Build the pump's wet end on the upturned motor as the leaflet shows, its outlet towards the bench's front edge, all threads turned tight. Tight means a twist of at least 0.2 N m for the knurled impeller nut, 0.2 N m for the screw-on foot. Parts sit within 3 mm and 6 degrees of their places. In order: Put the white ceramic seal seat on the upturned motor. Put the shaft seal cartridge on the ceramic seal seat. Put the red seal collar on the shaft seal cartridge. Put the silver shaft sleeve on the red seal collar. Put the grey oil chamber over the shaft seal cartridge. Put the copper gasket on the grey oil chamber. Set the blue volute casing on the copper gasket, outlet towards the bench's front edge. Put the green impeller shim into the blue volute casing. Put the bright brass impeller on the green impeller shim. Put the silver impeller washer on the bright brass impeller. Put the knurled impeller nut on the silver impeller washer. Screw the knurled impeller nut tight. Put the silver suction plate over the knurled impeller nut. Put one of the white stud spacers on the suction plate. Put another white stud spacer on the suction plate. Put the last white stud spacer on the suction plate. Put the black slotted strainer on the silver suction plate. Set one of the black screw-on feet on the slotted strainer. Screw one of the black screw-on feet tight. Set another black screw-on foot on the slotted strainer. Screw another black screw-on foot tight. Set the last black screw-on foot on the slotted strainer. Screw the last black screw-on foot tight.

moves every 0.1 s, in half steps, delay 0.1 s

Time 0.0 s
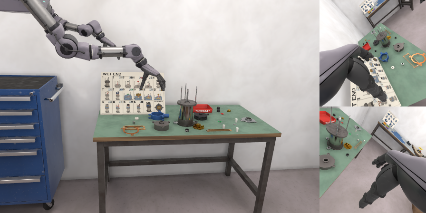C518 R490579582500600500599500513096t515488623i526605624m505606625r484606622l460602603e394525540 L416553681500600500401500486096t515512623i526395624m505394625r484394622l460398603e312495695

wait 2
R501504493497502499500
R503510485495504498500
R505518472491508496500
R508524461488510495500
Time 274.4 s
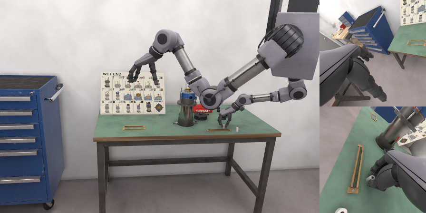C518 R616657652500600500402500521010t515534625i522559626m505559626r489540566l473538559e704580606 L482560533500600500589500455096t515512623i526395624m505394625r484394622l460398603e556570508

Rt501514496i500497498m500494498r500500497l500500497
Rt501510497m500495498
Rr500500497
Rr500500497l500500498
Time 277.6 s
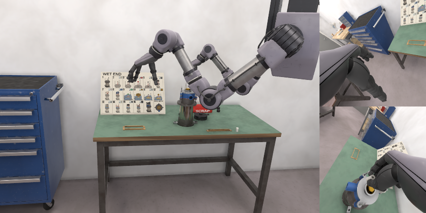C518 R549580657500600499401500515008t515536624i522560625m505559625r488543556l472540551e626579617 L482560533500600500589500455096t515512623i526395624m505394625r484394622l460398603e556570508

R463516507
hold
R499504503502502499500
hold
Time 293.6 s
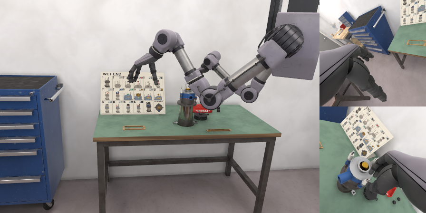C518 R565589662499600500439499579023t515528624i522566625m505565625r489540566l473537559e633587602 L482560533500600500589500455096t515512623i526395624m505394625r484394622l460398603e556570508

R500476500
hold
hold
hold
R518492524500492500500t500497500i500503500m500503500
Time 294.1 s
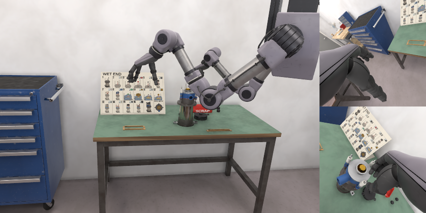C518 R565585662500600500439500579023t515528624i522566625m505565625r489540566l473537559e631586604 L482560533500600500589500455096t515512623i526395624m505394625r484394622l460398603e556570508

R535488552500482500500t500494500i501506500m500506500
R548502576500472500500
R549526582500468500500i500503500
R543550579500466500500
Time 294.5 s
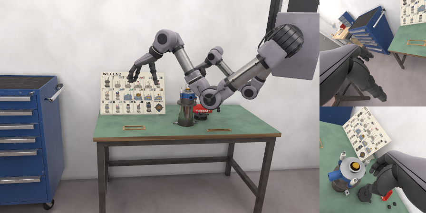C518 R570584671500600501430500572032t515523624i523571625m505570625r489540566l473537559e642585618 L482560533500600500589500455096t515512623i526395624m505394625r484394622l460398603e556570508

R536568574498464501500
R527580565498462501500
R524588560499462503500
R520592553499464503500
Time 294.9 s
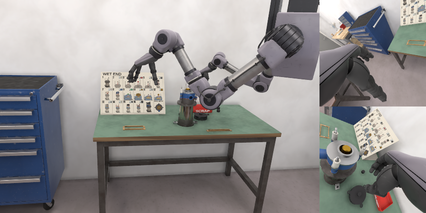C518 R578597686501600500414501552034t515522624i523571625m505571625r489540566l473537559e664577636 L482560533500600500589500455096t515512623i526395624m505394625r484394622l460398603e556570508

R521598550501462502500
R519598544501464502500
R522602540501462502500
R525604534501464502500
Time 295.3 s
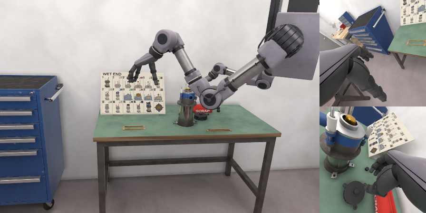C518 R582616696500600500404501527034t515522624i523571625m505571625r489540566l473537559e668574640 L482560533500600500589500455096t515512623i526395624m505394625r484394622l460398603e556570508

R523598529501466502500
R517588518501470502500
R509564509501478502500
R505538502502488499500
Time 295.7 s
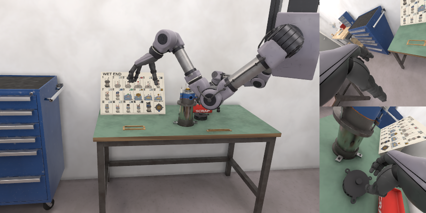C518 R586636702499600500400499503034t515522624i523571625m505571625r489540566l473537559e660573642 L482560533500600500589500455096t515512623i526395624m505394625r484394622l460398603e556570508

R503514501
hold
R500500500500500500500
R500500500
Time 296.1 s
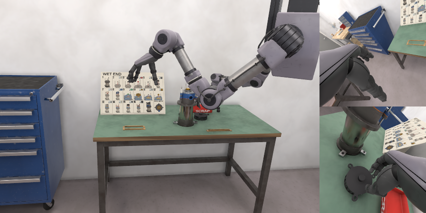C518 R587641702500600500400500498034t515522624i523571625m505571625r489540566l473537559e657572642 L482560533500600500589500455096t515512623i526395624m505394625r484394622l460398603e556570508

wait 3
R492520489
R481538478
R480548477
R489540488
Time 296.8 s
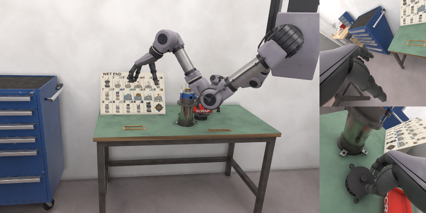C518 R585644700500600500400500498034t515522624i523571625m505571625r489540566l473537559e654573640 L482560533500600500589500455096t515512623i526395624m505394625r484394622l460398603e556570508

R496534497
R499526498
R499514498
hold
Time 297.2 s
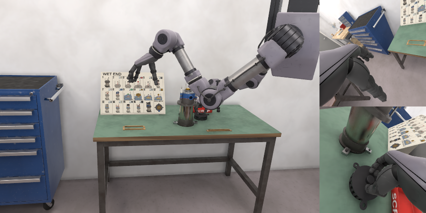C518 R584652698500600500400500498034t515522624i523571625m505571625r489540566l473537559e649573639 L482560533500600500589500455096t515512623i526395624m505394625r484394622l460398603e556570508

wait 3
Rt500503500i500497500m500498500
Rt500504500i500496500m500496500
Ri500496500
Rt500504500i500496500m500496500
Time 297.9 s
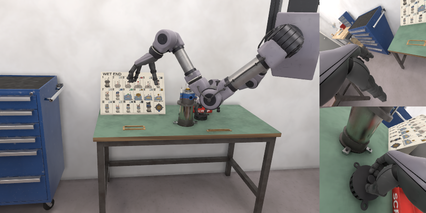C518 R584652698500600500400500498030t515524624i522569625m505570625r489540566l473537559e649573639 L482560533500600500589500455096t515512623i526395624m505394625r484394622l460398603e556570508

Ri500496500m500496500
Rt500503500i500496500
Rt500503500i500496500m500496500
Rt500503500i500496500m500496500
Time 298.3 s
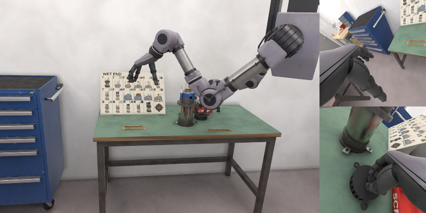C518 R584652698500600500400500498021t515528624i522564625m505564625r489540566l473537559e649573639 L482560533500600500589500455096t515512623i526395624m505394625r484394622l460398603e556570508

Rt500499500i500498500
R500502500t500501500i500499500m500501500
Rt501511497i500496498m500497498r500500499l500500499
Rt502521494i499491497m500493497r500500497l500500497
Rt503526491i499488496m500489496
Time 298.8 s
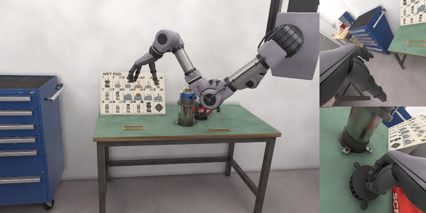C518 R584652698500600500400500498018t515530624i522562625m505562624r489540566l473537559e648573639 L482560533500600500589500455096t515512623i526395624m505394625r484394622l460398603e556570508

Rt503523492m500489496r500500497
Rt503523492i499487496r500500497l500500498
Rm500489495l500500498
Rr500500497l500500498
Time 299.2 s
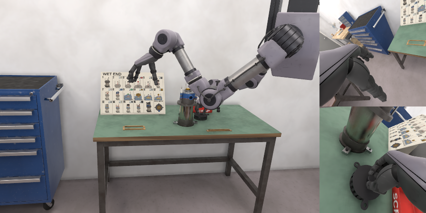C518 R584652698500600500400500498016t515531624i522562625m505562625r489540561l473537555e648573639 L482560533500600500589500455096t515512623i526395624m505394625r484394622l460398603e556570508

Rt503524491r500501497l500500498
hold
R500496500r500501497l500501498
R500486500
